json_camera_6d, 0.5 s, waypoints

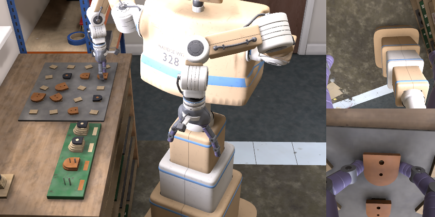R -282 -160 2174, 3 79 61, -5 61 -79, 45, tips 0 -30 147, 0 31 147. L 89 106 1328, 3 79 61, -89 -26 38, 126, tips 0 75 146, 0 -74 147. Base. Camera 2022, -3 -79 -61
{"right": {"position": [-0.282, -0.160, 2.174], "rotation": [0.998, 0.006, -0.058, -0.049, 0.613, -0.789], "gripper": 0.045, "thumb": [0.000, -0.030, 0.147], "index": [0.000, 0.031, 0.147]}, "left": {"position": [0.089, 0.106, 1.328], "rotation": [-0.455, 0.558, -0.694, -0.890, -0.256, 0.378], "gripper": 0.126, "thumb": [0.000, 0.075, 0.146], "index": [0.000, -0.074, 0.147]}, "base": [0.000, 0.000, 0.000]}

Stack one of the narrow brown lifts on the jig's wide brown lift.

{"right": {"position": [-0.288, -0.186, 2.132], "rotation": [0.998, 0.006, -0.058, -0.049, 0.613, -0.789], "gripper": 0.029, "thumb": [0.000, -0.025, 0.145], "index": [0.000, 0.021, 0.144]}, "left": {"position": [0.089, 0.106, 1.328], "rotation": [-0.456, 0.557, -0.694, -0.890, -0.256, 0.378], "gripper": 0.126, "thumb": [0.000, 0.075, 0.146], "index": [0.000, -0.074, 0.147]}, "base": [0.000, 0.000, 0.000]}
